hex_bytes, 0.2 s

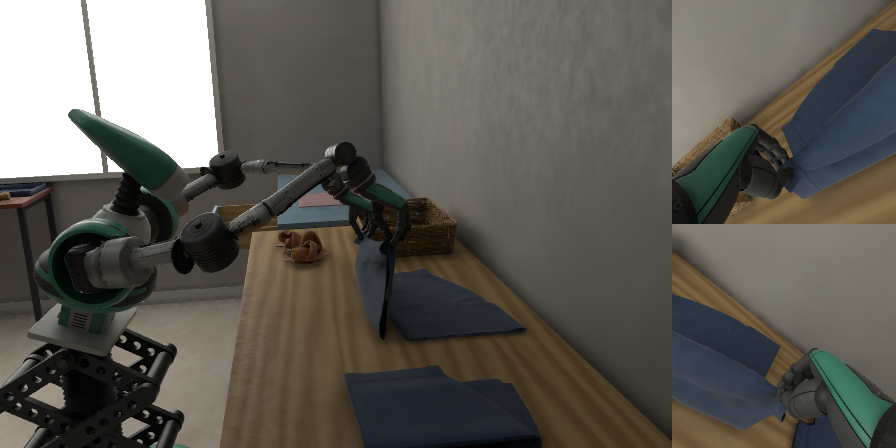R 105 375 1365, 0 100 -1, 100 0 9, 0, tips 15 49 121, 17 60 127, 3 55 124, -12 50 121, -28 52 109. L 58 478 1776, -1 100 0, -100 -1 -9, 2, tips 16 -42 122, 19 -60 126, 4 -58 125, -12 -53 122, -27 -55 109. Base. Camera 1393, -1 24 97, 100 4 0

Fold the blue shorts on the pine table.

800800800800800800FFF8008008008008008008008008008008008008008008007FE8017FC800800800FFC800800800800800800800800800800800800800800800800800800
